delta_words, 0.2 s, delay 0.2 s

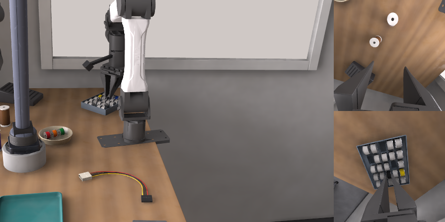R -154 530 1340, 0 100 1, -87 -1 50, 14. L -487 446 1143, 0 100 2, -92 1 -40, 75. Camera 1367, 3 40 92, 100 -7 0

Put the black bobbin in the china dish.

R right 1 down 6 tipaway 0 L right 0
